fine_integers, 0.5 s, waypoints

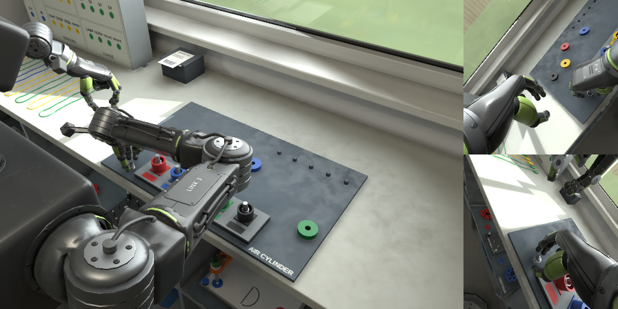R 373 214 34, 0 0 -100, 82 58 0, 31, tips 15 24 124, 24 69 125, 6 70 126, -10 40 66, -21 39 60. L 408 320 158, -1 0 -100, -94 34 1, 31, tips 15 -24 124, 24 -70 125, 6 -70 125, -10 -40 66, -21 -39 60. Base. Camera -62 -485 709, 59 48 -65, 61 -79 -2
37327,21406,3410,-14433,-27865,53,3062,1488,2407,12436,2378,6940,12529,573,6997,12573,-979,4030,6626,-2101,3878,5974,40822,32044,15832,17947,-25625,-103,3057,1466,-2421,12438,2410,-6976,12546,636,-6979,12478,-966,-4027,6587,-2134,-3862,5975,0,0,0

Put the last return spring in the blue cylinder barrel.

37349,21424,3303,-14433,-27887,18,2036,1488,2907,12436,2378,6440,12529,673,6397,12573,-983,4038,6642,-2075,3874,5969,40808,32042,15839,17949,-25629,-111,3059,1466,-2376,12434,2408,-6981,12544,633,-6974,12474,-968,-4033,6594,-2095,-3911,5936,9,-13,-2
